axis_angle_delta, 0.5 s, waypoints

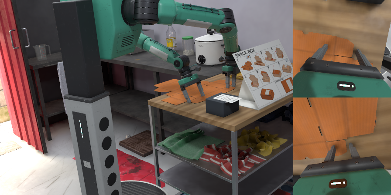R 690 -349 14, -7 2 -100, 96 -26 -8, 45. L 412 -267 19, -3 -39 -92, -96 27 -8, 96. Base. Camera -1125 -1146 629, 74 59 -32, 59 -80 -10

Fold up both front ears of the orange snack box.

right position: -1.1 0.2 -0.1; rotation: 0.25 0.96 0.07 0.8; gripper: 4.6
left position: 1.2 0.0 -0.1; rotation: 0.16 -0.98 0.07 0.7; gripper: 9.6
base: 0.0 0.0 0.0
